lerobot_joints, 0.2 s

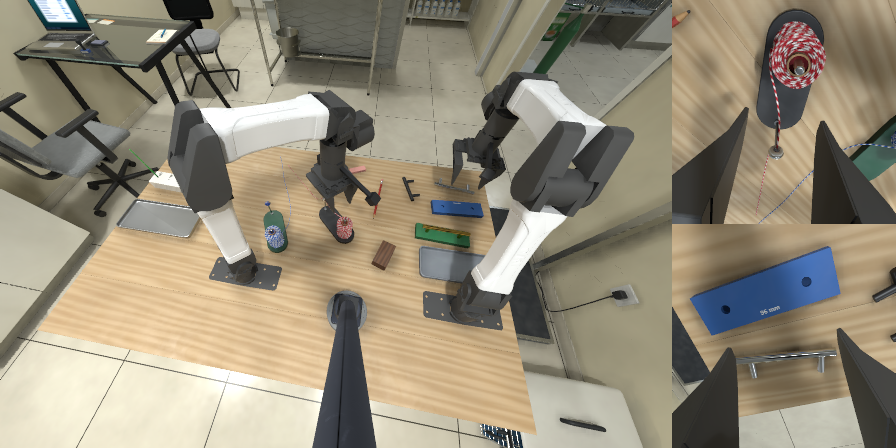R joints 0 27 72 83 89 3, 397 -296 118, -4 1 -100, 6 100 1, 75. L joints 44 9 93 78 92 88, 255 56 126, 2 3 -100, -70 72 1, 51. Camera -94 11 629, 49 8 -87, 17 -99 0
{"right_j1.pos": -0.2, "right_j2.pos": 27.2, "right_j3.pos": 71.9, "right_j4.pos": 83.5, "right_j5.pos": 89.3, "right_j6.pos": 3.3, "right_grip.pos": 100, "left_j1.pos": 44.3, "left_j2.pos": 9.0, "left_j3.pos": 93.4, "left_j4.pos": 78.1, "left_j5.pos": 91.8, "left_j6.pos": 88.4, "left_grip.pos": 68}

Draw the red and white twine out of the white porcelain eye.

{"right_j1.pos": -0.2, "right_j2.pos": 27.2, "right_j3.pos": 71.9, "right_j4.pos": 83.5, "right_j5.pos": 89.3, "right_j6.pos": 3.3, "right_grip.pos": 100, "left_j1.pos": 44.5, "left_j2.pos": 9.3, "left_j3.pos": 93.2, "left_j4.pos": 78.3, "left_j5.pos": 92.4, "left_j6.pos": 88.6, "left_grip.pos": 58}
